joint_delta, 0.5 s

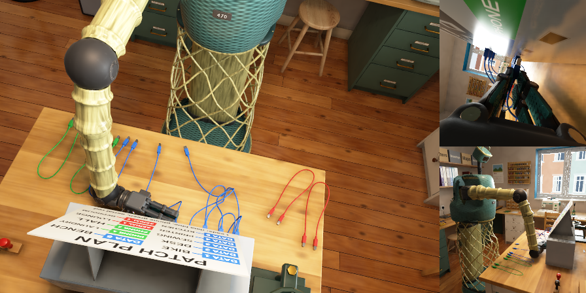R joints 93 3 1 81 -84 88 101, 759 -17 61, 16 99 0, 0 0 -100, 11. Torso joints 789. Base. Camera 1090 76 1146, -50 1 -86, -19 97 12

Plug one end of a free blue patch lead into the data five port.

R499500500496502498503489 B500500500
